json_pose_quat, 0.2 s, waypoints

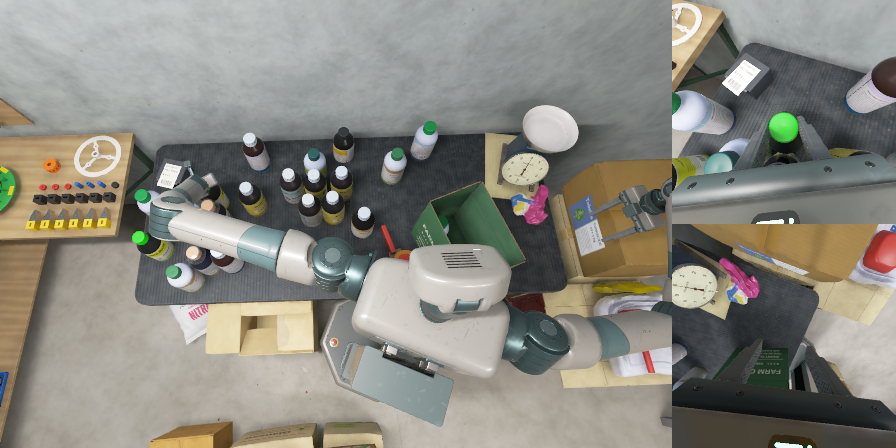R 568 -499 1157, -10 14 -98, -84 -55 0, 80. L 291 913 942, 31 41 -86, 80 -60 0, 49. Base. Camera -89 152 2279, 30 13 -95, 36 -93 -2
{"right": {"position": [0.568, -0.499, 1.157], "rotation": [0.040, -0.876, 0.473, 0.078], "gripper": 0.080}, "left": {"position": [0.291, 0.913, 0.942], "rotation": [0.117, -0.863, -0.429, -0.239], "gripper": 0.049}, "base": [0.000, 0.000, 0.000]}

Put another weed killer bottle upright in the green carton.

{"right": {"position": [0.567, -0.499, 1.157]}, "left": {"position": [0.291, 0.914, 0.961], "gripper": 0.040}}
